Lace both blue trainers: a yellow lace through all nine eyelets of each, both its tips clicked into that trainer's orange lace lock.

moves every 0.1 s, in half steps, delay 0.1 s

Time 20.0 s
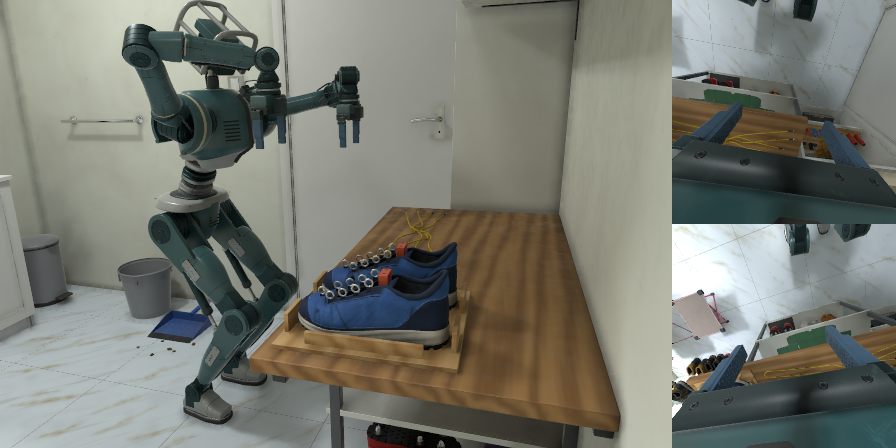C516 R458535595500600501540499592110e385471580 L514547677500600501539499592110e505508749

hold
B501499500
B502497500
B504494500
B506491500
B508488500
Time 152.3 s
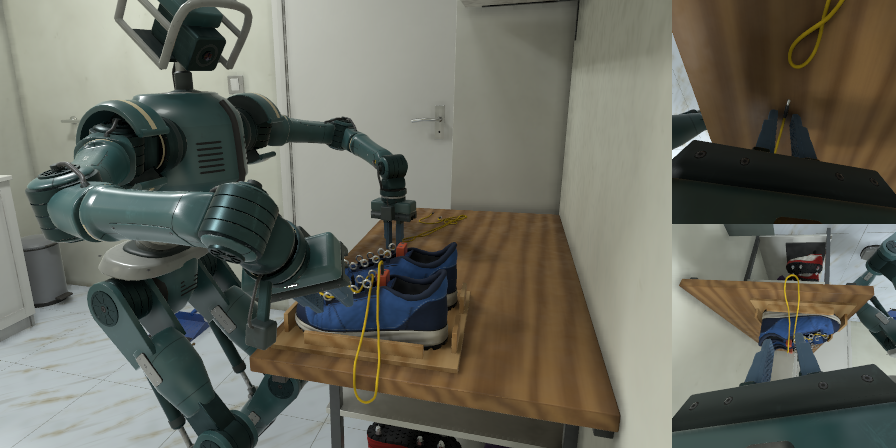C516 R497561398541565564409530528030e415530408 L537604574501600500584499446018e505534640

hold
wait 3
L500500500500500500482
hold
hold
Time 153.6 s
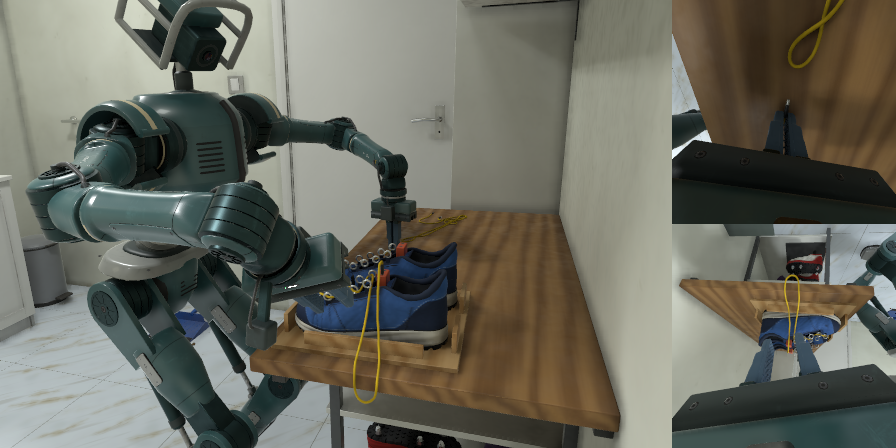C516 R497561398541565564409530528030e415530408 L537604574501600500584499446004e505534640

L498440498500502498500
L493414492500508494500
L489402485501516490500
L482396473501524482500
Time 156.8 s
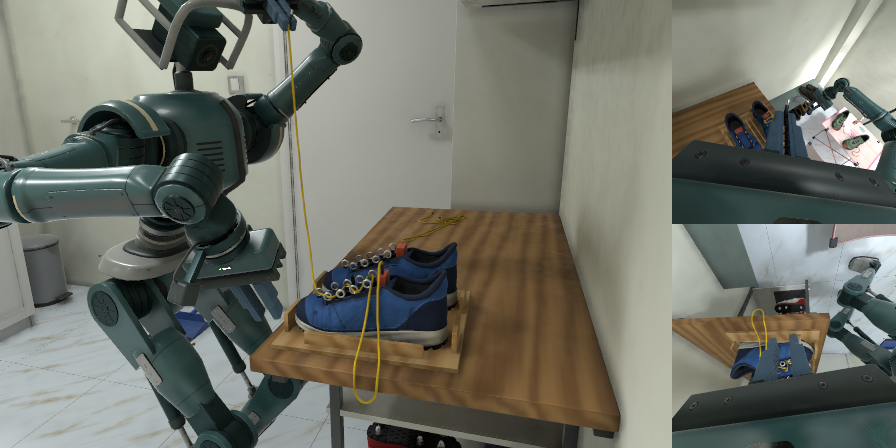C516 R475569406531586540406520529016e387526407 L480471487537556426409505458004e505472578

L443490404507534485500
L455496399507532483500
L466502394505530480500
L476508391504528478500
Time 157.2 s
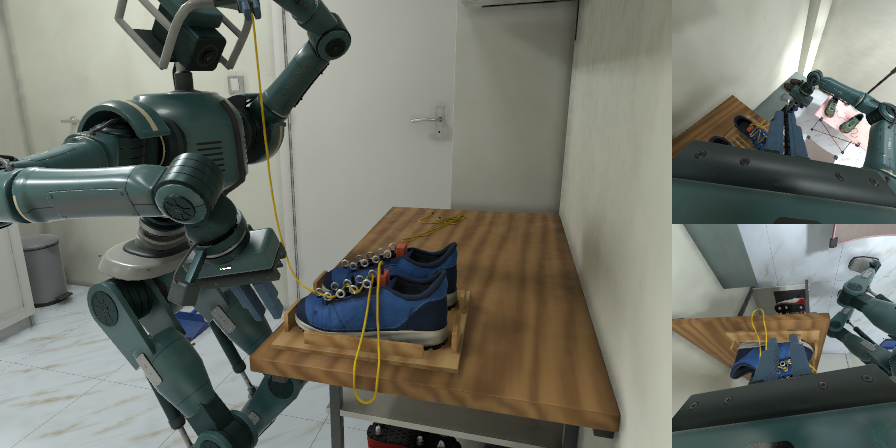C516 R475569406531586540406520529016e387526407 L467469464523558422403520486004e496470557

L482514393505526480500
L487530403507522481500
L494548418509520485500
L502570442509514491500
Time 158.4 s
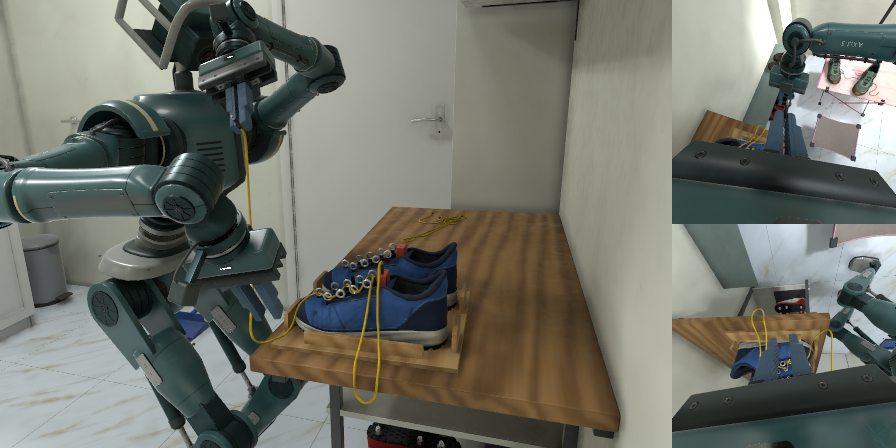C516 R475569406531586540406520529016e387526407 L467516435511574434407531519004e496492536

L514612495516502503500
L514610497516502503500
R500500502 L514610497514500503500
R501500508 L516610501514500503500
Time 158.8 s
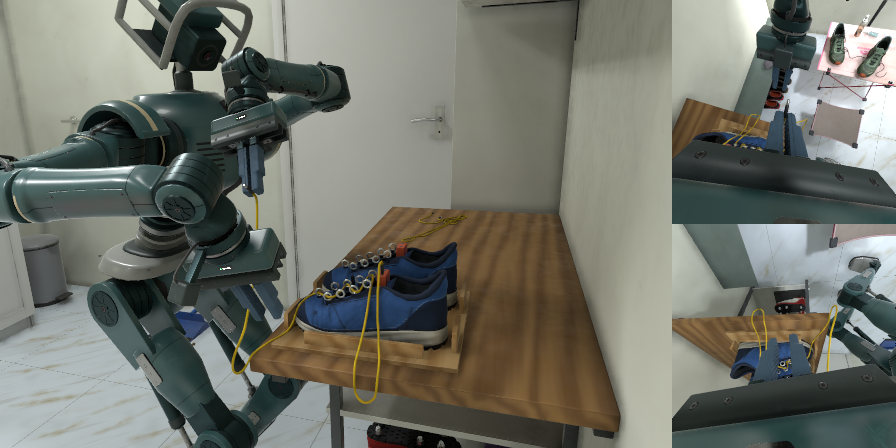C516 R475569406531586540406520529016e387526407 L470540434509582443407527524004e498503532

R501498516 L519606509514502503500
R505496540 L526594524512502503500e525556510
R507494566 L533580542
R510492589500500498500 L538566559504500500500
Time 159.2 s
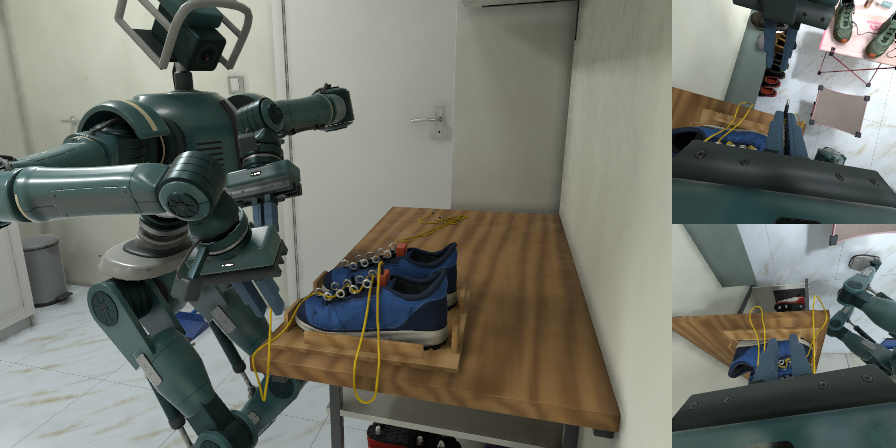C516 R475568410531586540406520529016e387526408 L474559436507586450406523527004e500511532

R511490601 L541552567502500500500
R511494605 L539544567
R513498597 L532538562
R508500560 L519522539
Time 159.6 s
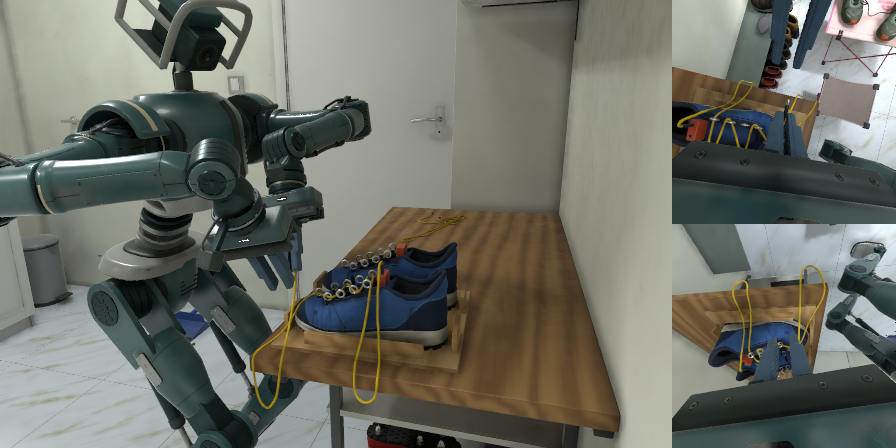C516 R478567433531587539406521529016e388526407 L483572451506587451406522527004e513518546

hold
R500500500
hold
hold
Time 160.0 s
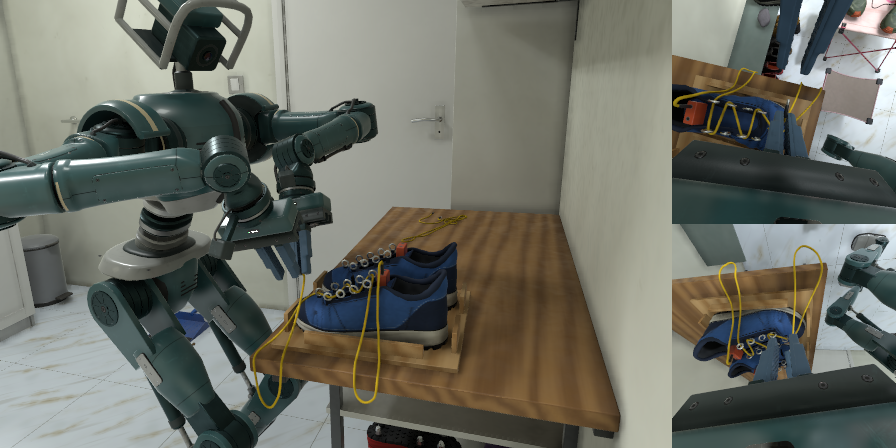C516 R479567438531586539406521529016e388526407 L485574454506587451406522527004e513518548

R508510528 L505504514
R514518551 L508510526
R514520555 L510510527
R511514539 L507506520
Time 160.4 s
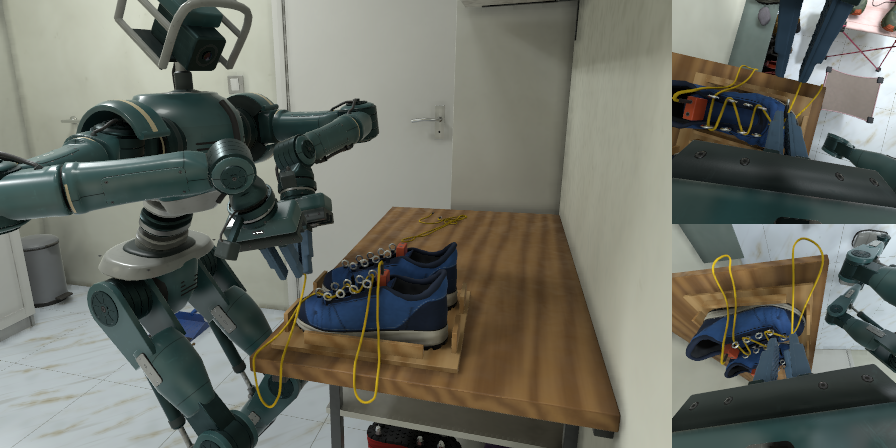C516 R481569443531587539406520529016e391527407 L485575457507587451406522527004e515518550

R506508522 L503504510
L500502504
hold
hold
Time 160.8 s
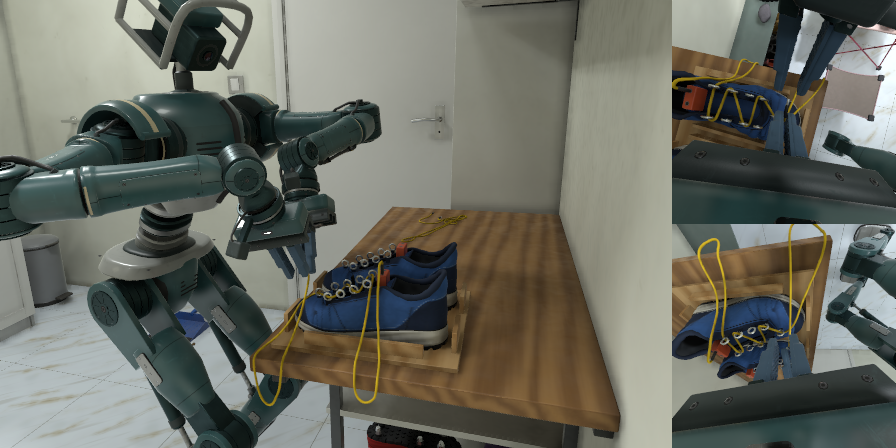C516 R482571449531587539406520529016e394528407 L486576459506587451406522527004e516519552

hold
hold
hold
hold
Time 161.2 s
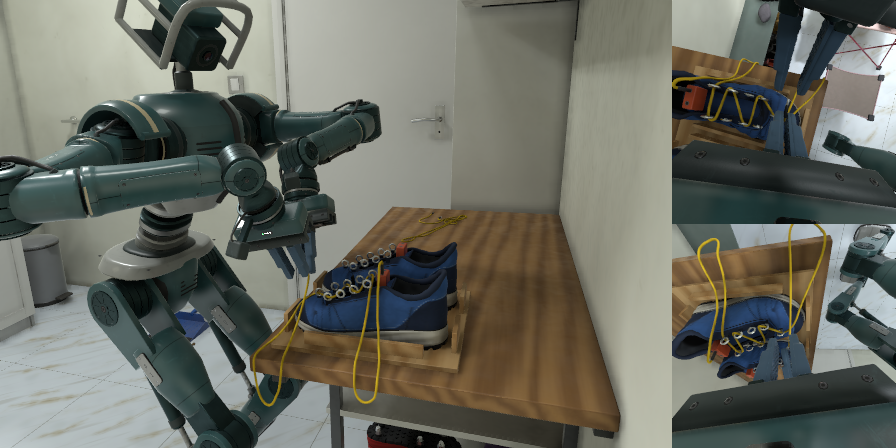C516 R482571449531587539406520529016e394528407 L486576459506587451406522527004e516519552

hold
hold
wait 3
R503506508
R505512516502500498500
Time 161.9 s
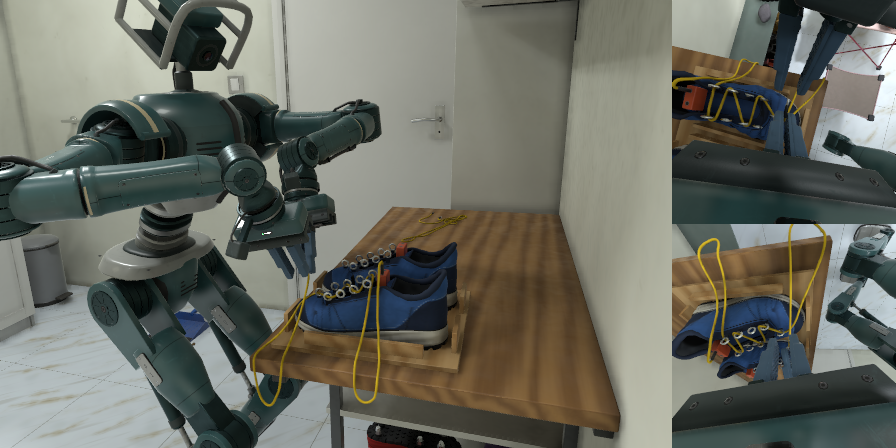C516 R482571449531587539406520529016e394528407 L486576459506587451406522527004e516519552

R505514518
R505512516e510494499
R505510514e510496499
R505506510
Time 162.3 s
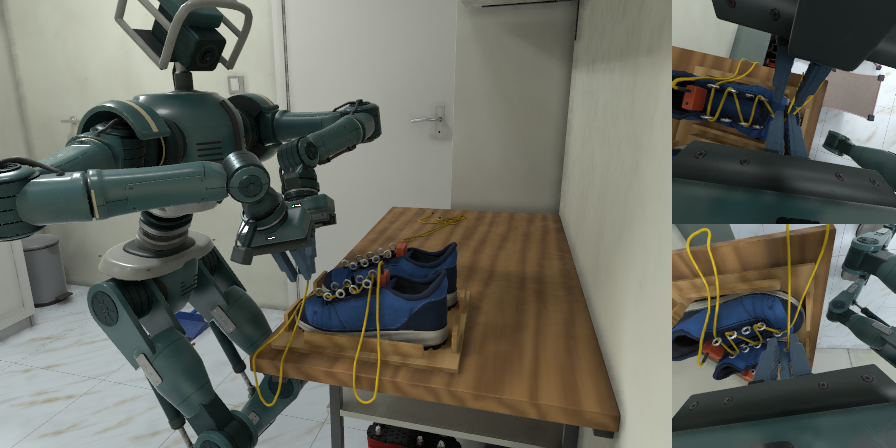C516 R484574453532586540407521529016e396528407 L486576459506587451406522527004e516519552

R502506506
hold
R500500500
hold
R500500500500500500484
R500500500
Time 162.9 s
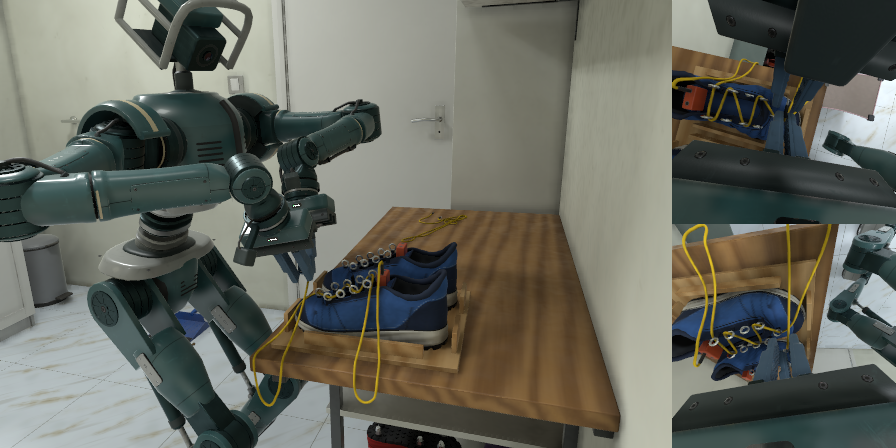C516 R484575453532586540407521529016e396529407 L486576459506587451406522527004e516519552

hold
hold
hold
hold
L500500500500500500510
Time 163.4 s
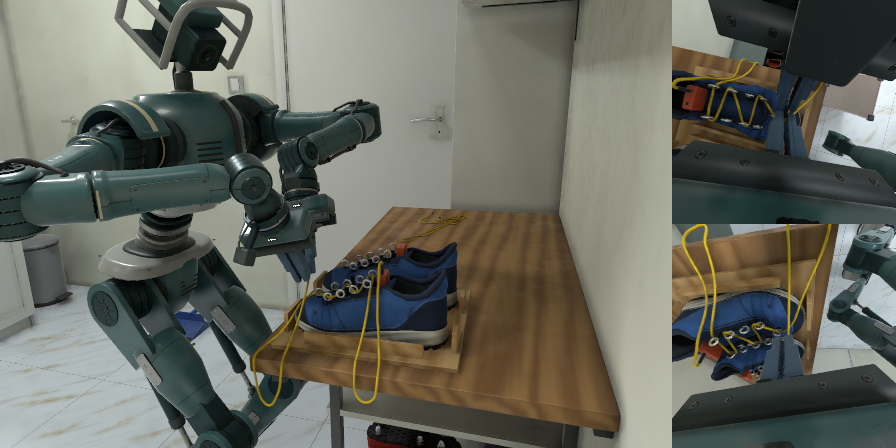C516 R484575453532586540407521529004e396529407 L486576459506587451406522527004e516519552

L500500500500500500506
hold
hold
L502502506500500500508
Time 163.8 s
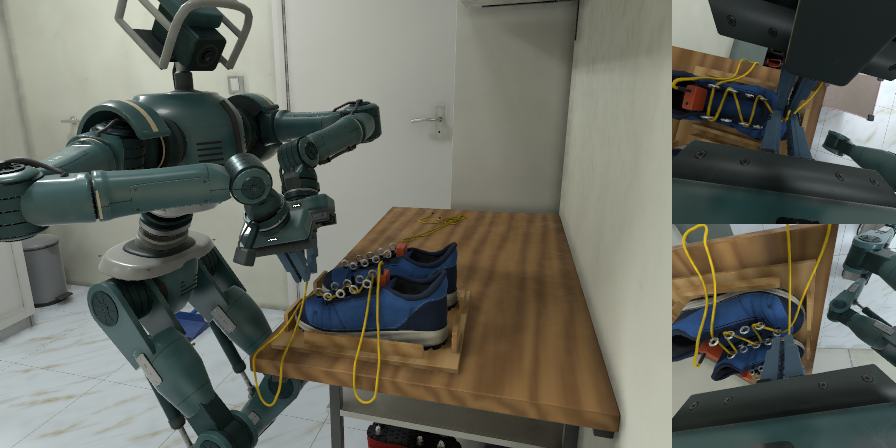C516 R484575453532586540407521529004e396529407 L486576459506587451406522527010e516519552

R500500500502500498500 L507508514
R502502498506498494500 L507510514502500500500
R502504496511494487500 L502506506504498502500
R501506492515492485500 L500502496504496502500
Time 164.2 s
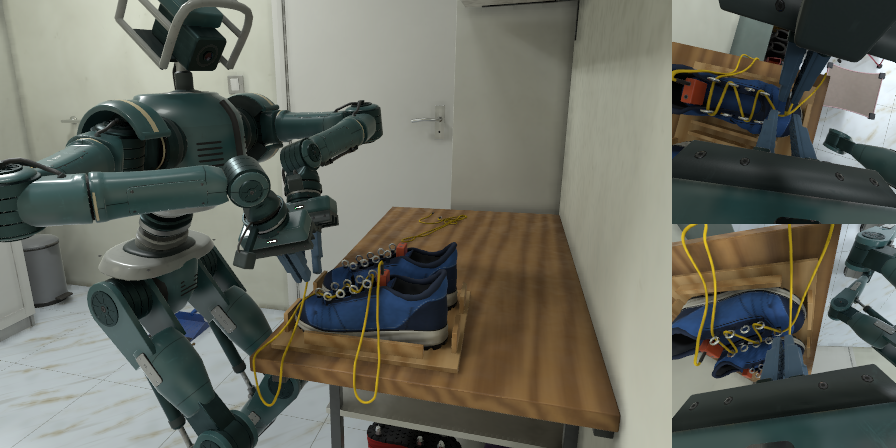C516 R484575453535583544407524528004e394529407 L487578462506588453406521527018e517519554

R501506492515492483500 L497500492504496502500
R502506494515492483500 L499500492504498500500
R500506494517492483500 L500500494504498500500
R500506494517492485500 L498500494504498502500
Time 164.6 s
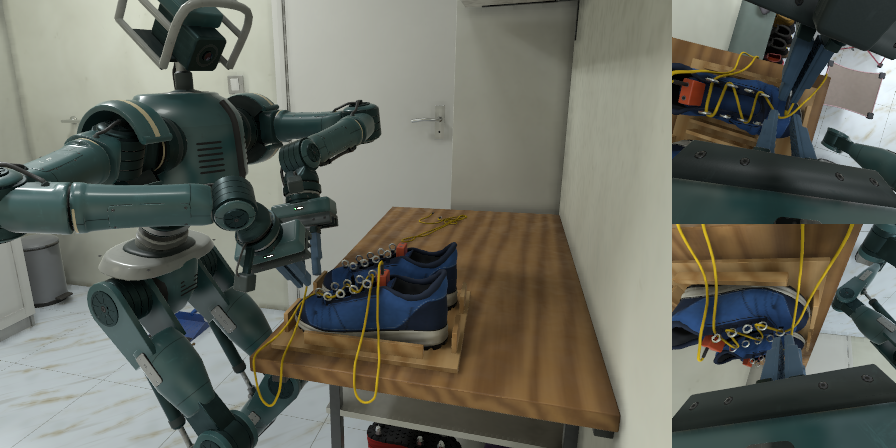C516 R485576451541574553409532526004e390530407 L487578460507589455405520526018e516519552

R500504494515492485500 L497500492504498502500
R502504494515492483500 L499500492504498502500
R501504492517494483500 L497500492506496502500
R499506492517492483500 L500500494
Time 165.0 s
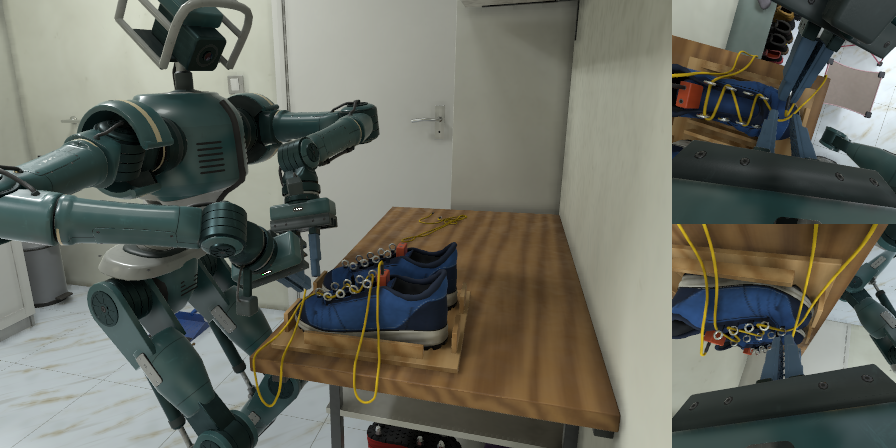C516 R485577450546562564412540525004e387531408 L487578459506591458405518525018e515519549

R499506492515492483500 L500500494504498502500
R500504494515492483500 L498500494504498502500
R500504494515492483500 L497500492504496502500
R500504494515492485500 L499500492504496500500
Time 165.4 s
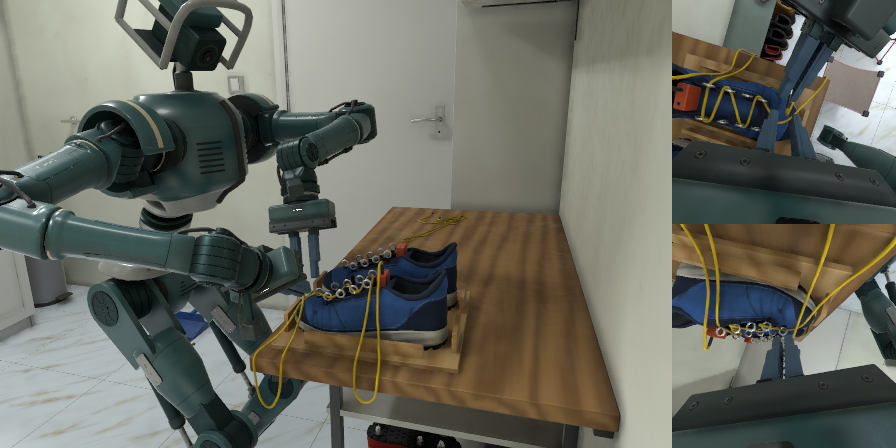C516 R485578448550546573417549526004e385533408 L486578457506592462404516523018e513519546

R500504496511494487500 L500502494504498500500
R500502496507496491500
hold
hold
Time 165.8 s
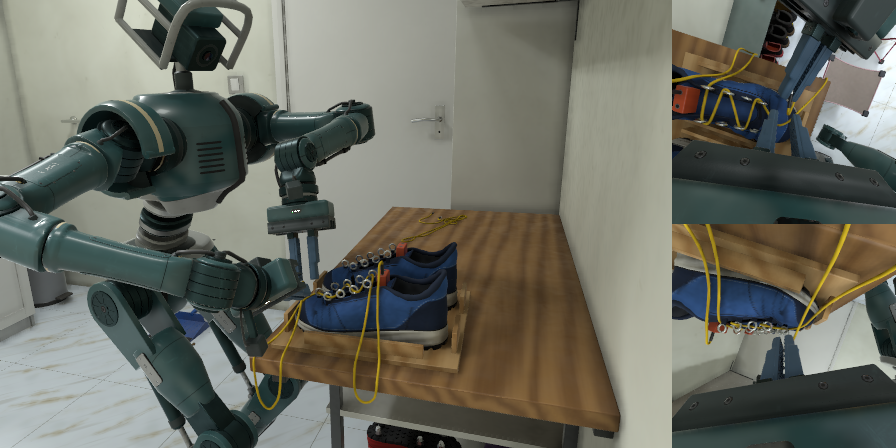C516 R485578447550538577419553526004e386535409 L486578456507593463404516522018e512518545

hold
hold
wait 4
L498500494502498500500
L495500490506496500500
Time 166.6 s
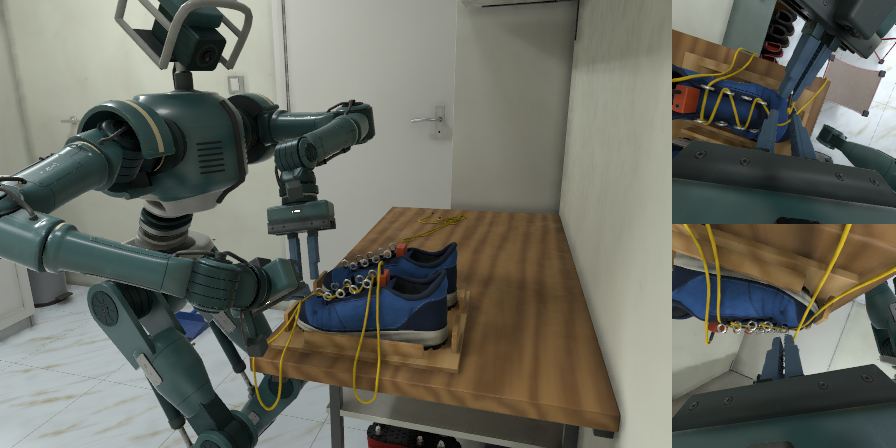C516 R485578447550539577419553526004e386535409 L486578456507593463404516522018e511518544

L495500488506496500500
L495502490504496498500
L495502492504498498500
L495502492504498498500
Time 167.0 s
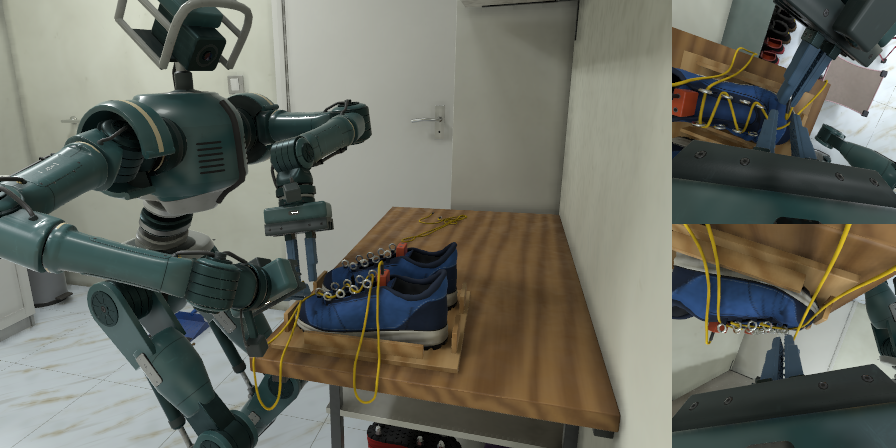C516 R485578447550539577419553526004e386535409 L485578454509594467403516520018e508518540

hold
hold
hold
L500500500500500500482
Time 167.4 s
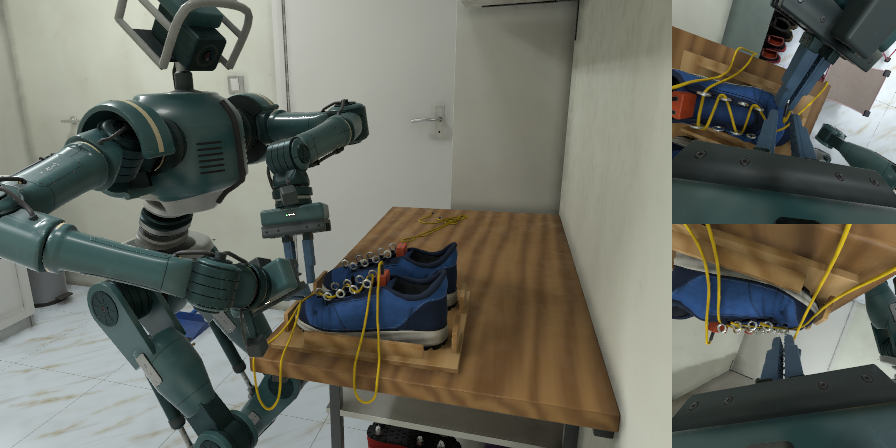C516 R485578447550539577419553526004e386535409 L485578453510594468403516519018e508518539

hold
hold
hold
hold
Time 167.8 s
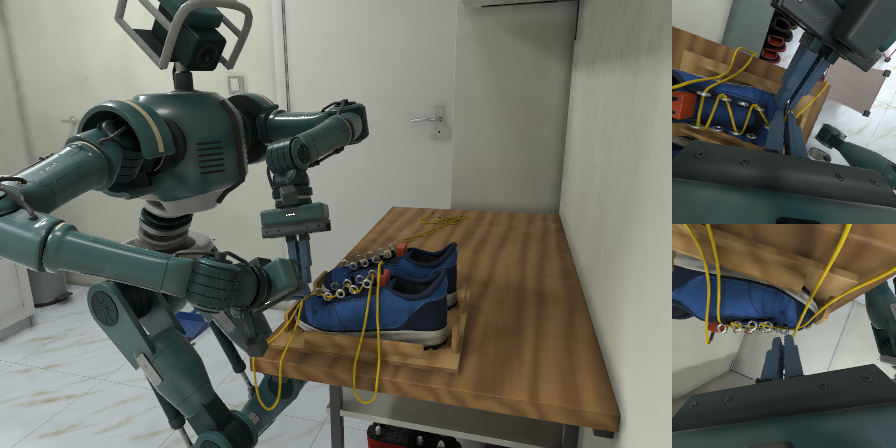C516 R485578447550539577419553526004e386535409 L485578453510594468403516519004e508518539

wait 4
R500500500500500500510
R500500500500500500506
hold
hold
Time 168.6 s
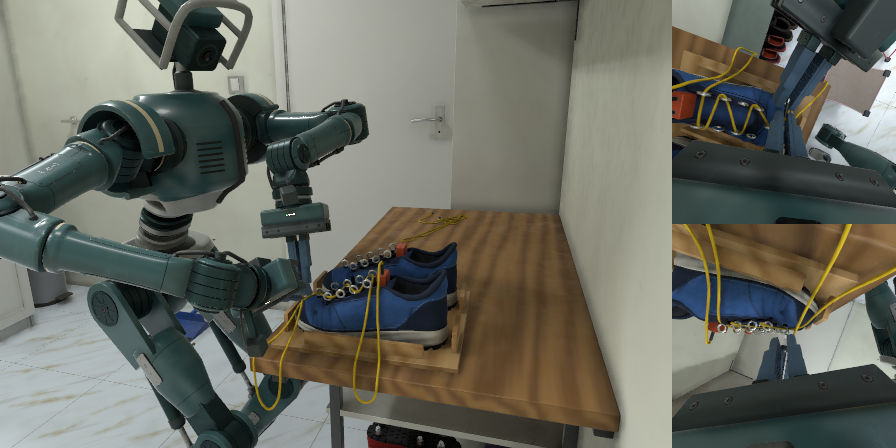C516 R485578447550539577419553526010e386535409 L485578453510594468403516519004e508518539

R500498502496502502520 L502500504498500500500
R502496504491506509500 L503502510494502500500
R502494506483508515500 L505502516490504499500
R502494506475512520500 L507504520486506499500
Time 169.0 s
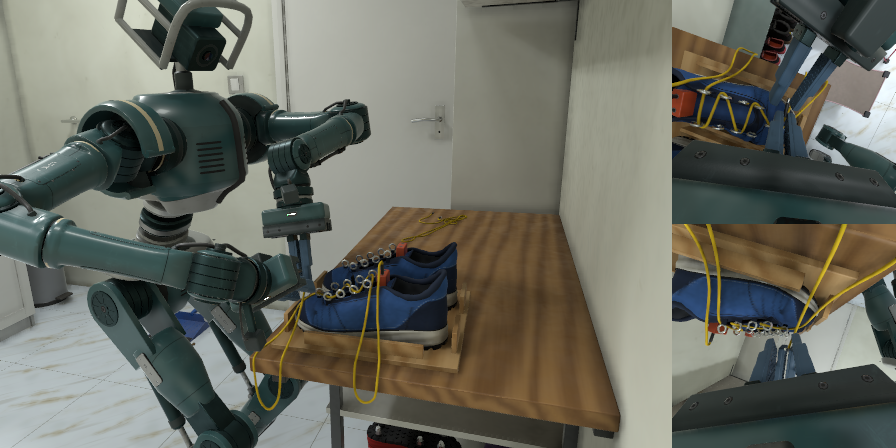C516 R485578448550546573417550525030e385533408 L485579455510593464404518520004e510518542

R504492506471514520500 L508506522486508499500
R505490508471514520500 L506506524484508499500
R505490508473514522500 L506504524484508499500
R504490506471514522500 L506504526484508499500
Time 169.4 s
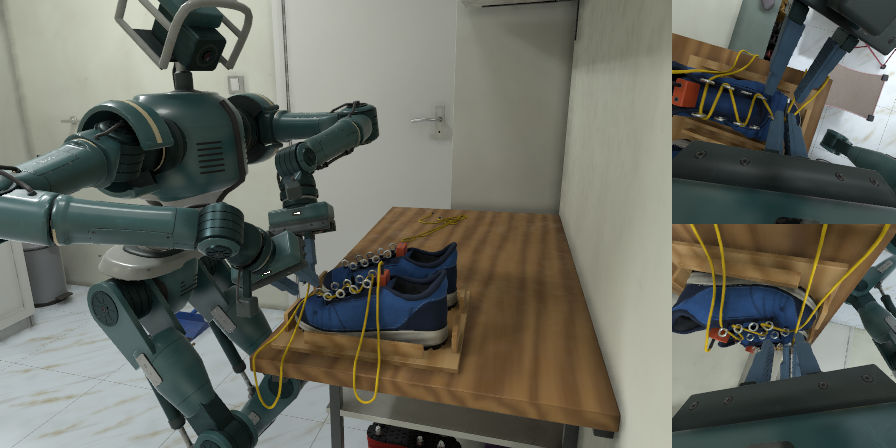C516 R486576449548565559413543524030e385530408 L486580459508589455405520523004e514519549

R502490506471514522500 L508504526484508499500
R502490506471516522500 L508506524484506499500
R502490506473516522500 L506506524486506499500
R502490504475514520500 L506504522486506499500e515508539
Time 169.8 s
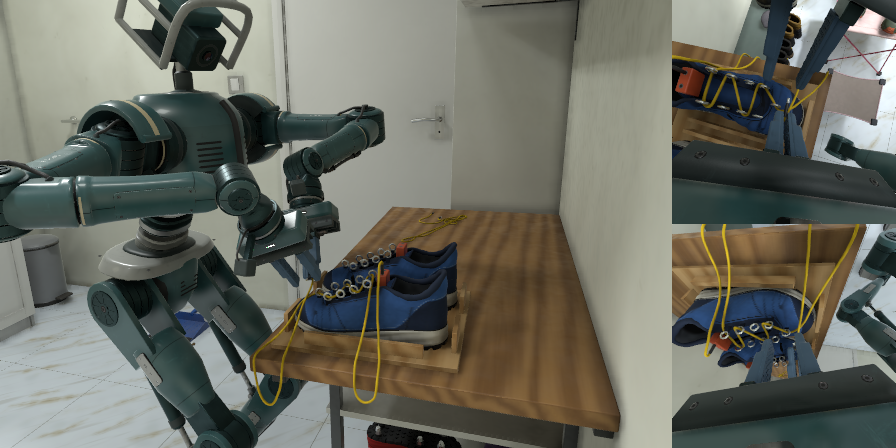C516 R486574451540584537409531527030e394529407 L488581465506582443406524526004e520523561

R506490504479512518500 L509502517488506499500e513504535
R512492503485508511500 L515500513492504499500
R524498504490504507500e546492501 L527500510496502500500
R535506510e546498503 L539500507498502500500
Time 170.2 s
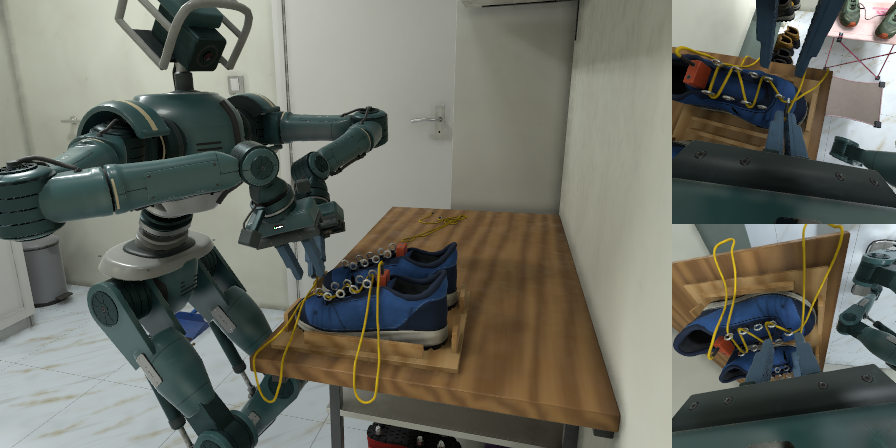C516 R489573452533591525408526529030e403528406 L491581468504578438407526527004e522523567

R537514515 L543506511
R528524522 L531516518
R518524521 L523518512
R509520515 L522510500
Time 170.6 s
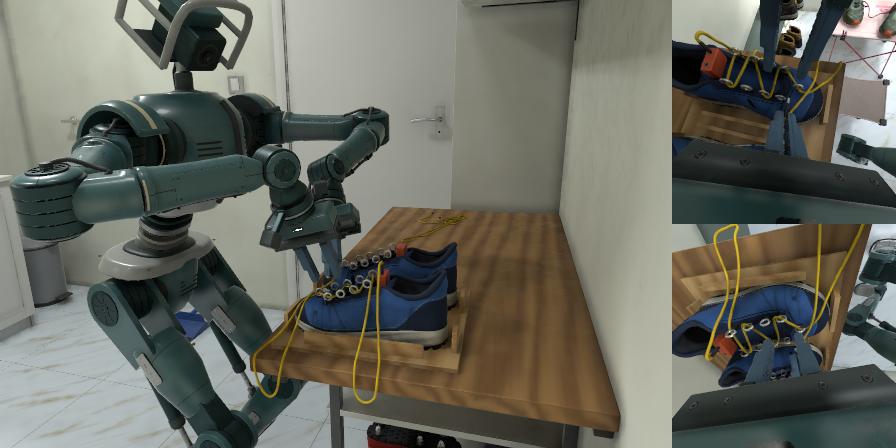C516 R495577456533591524408525529030e411530407 L498583471504578438407526527004e524524573

R507512508 L518502493
L508500495
hold
hold
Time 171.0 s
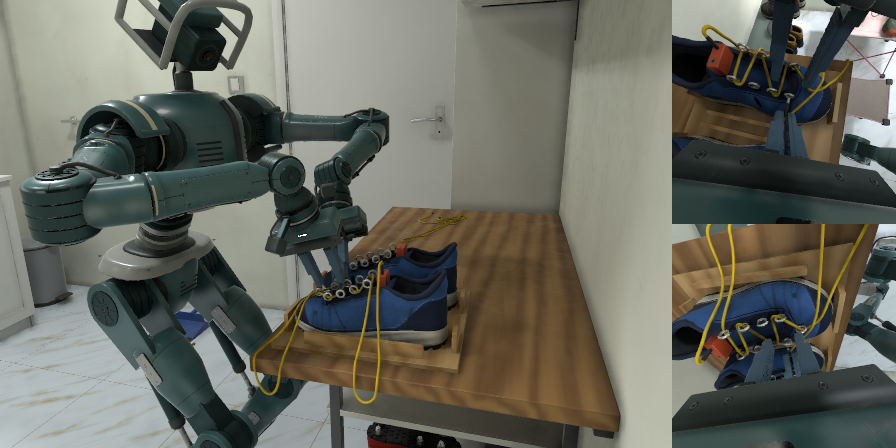C516 R496578457533591524408526529030e412531408 L501584470504578438407526527004e524524572

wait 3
R498500502500500500480 L500506498500498498500
R498502502 L500512496
R500512502 L500512494
R504520502 L499506492
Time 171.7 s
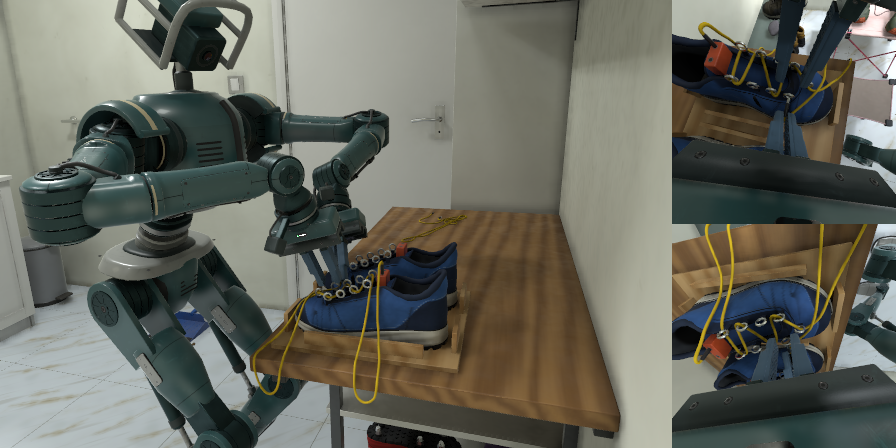C516 R495579457533591524408526529014e412531408 L500585469505578438407527526004e523525572

R506522504 L497502490
R506518504 L495500486
R504512502 L495498484
R502506500 L495498482
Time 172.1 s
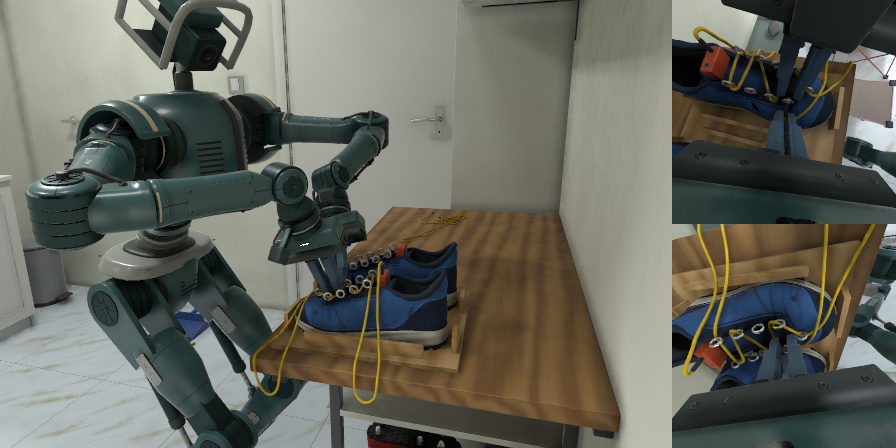C516 R497583457533591524408526529010e413533408 L500585466505578438407527526004e523526569

L495498486
L497498492
hold
hold
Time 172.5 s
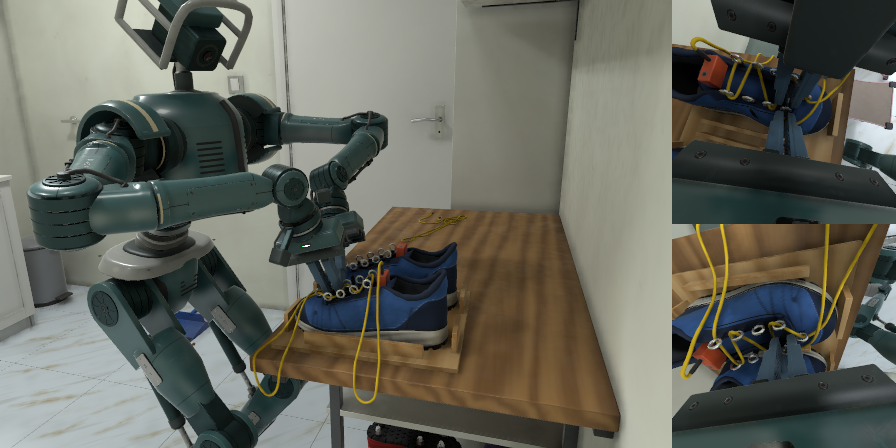C516 R497583457533591524408526529010e413533408 L499585465505578438407527526004e522526567

L500500498
hold
R500500500500500500490
R498502500
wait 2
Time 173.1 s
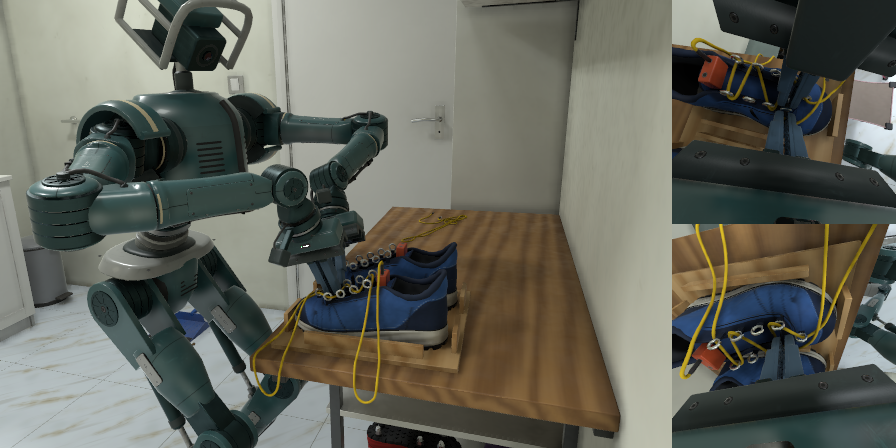C516 R496583457533591524408526529004e413533408 L499585465505578438407527526004e522526567

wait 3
L498502498500500500510
R498500500498500500500 L498502500500500500506
R498498494488502503500 L498502500498500502500
R497494488478506506500 L498502502496502502500
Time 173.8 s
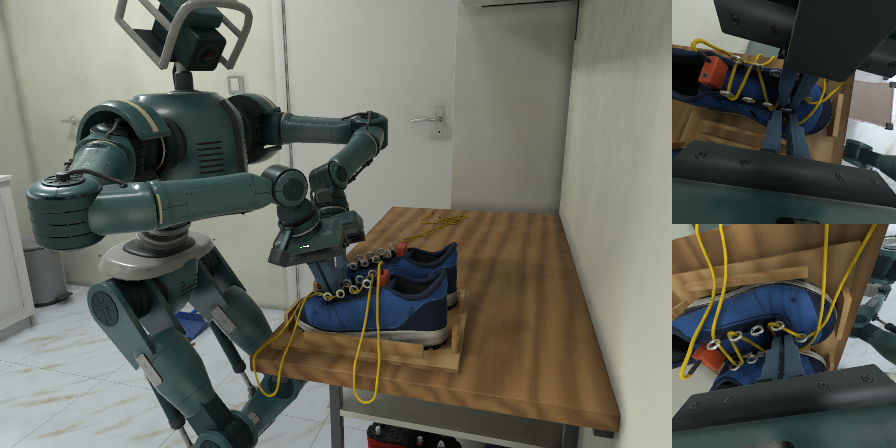C516 R496583457533592523408526529004e414533408 L499585465505578438408527526010e522526567

R495490484470510508500 L500500502490502503500
R493488484467510508500 L500500500484504503500
R493484484470508508500 L500498502484504505500e504516524
R495484484476506506500 L500496502486504505500
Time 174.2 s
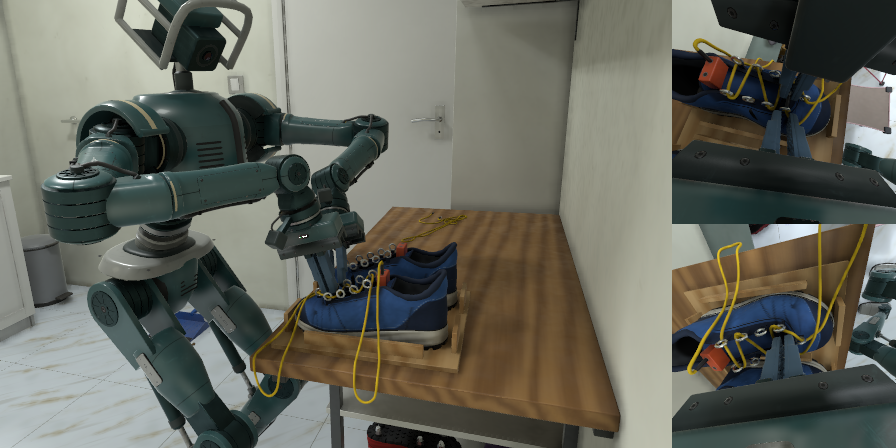C516 R495582455528596504408526529004e419531409 L499585465503574433407527526010e523529570

R493484484486504503500 L498492502
R493486486 L498492502
R493486486508498497500 L496486502502500498500
R493488490516496497500 L496482504508498497508
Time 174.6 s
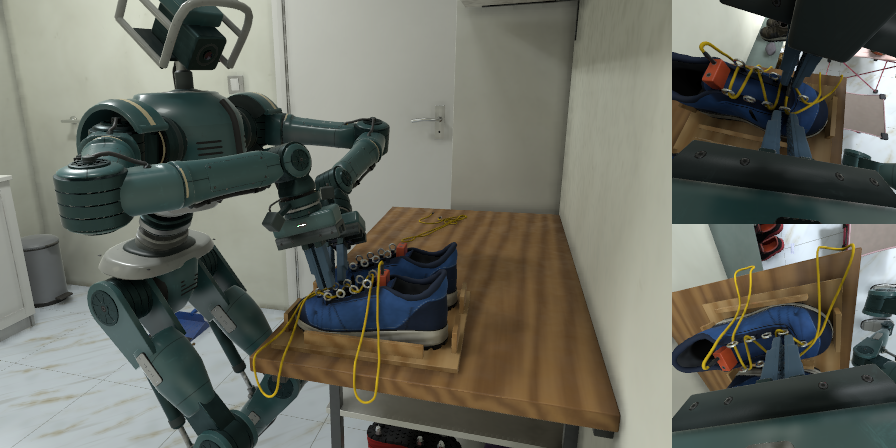C516 R493579452525596492408526529004e421528409 L499584465500570428407527526010e523530573

R492484495514496497500 L494478504512496497500
R492480499508498497500 L494480502512496497500
R496488500509496491500 L494486498514496499500
R500500500515492485500 L496494494518494499500
